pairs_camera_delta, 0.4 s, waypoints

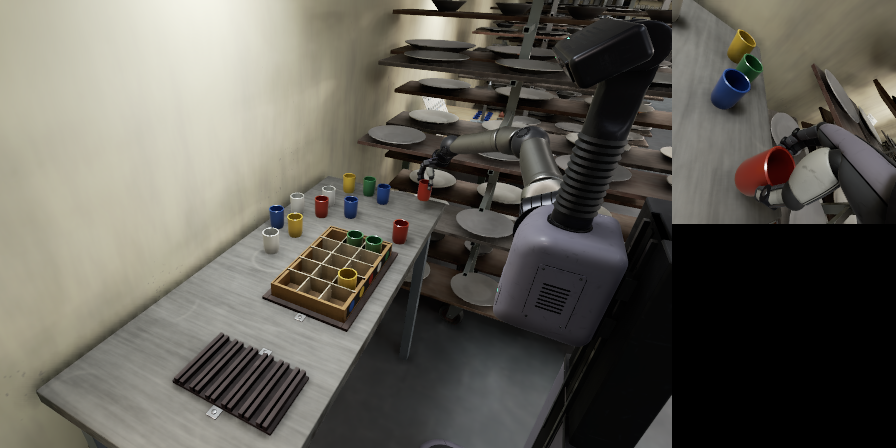R 328 -148 1458, -3 86 51, -31 -49 81, 41, tips 13 9 105, 20 63 105, 6 63 105, -8 34 50. Base. Camera 696, 4 -86 -50

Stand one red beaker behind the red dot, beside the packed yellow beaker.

position x=-32 y=-18 z=-72 rotation rx=+0.0 ry=+0.1 rz=+0.0 grip=-15 thumb thumb_x=+0 thumb_y=+13 thumb_z=-1 index index_x=-1 index_y=-6 index_z=-1 middle middle_x=+0 middle_y=-6 middle_z=-1 ring ring_x=+0 ring_y=+1 ring_z=-2 | base forward=+0 left=+0 turn_left=+0.0
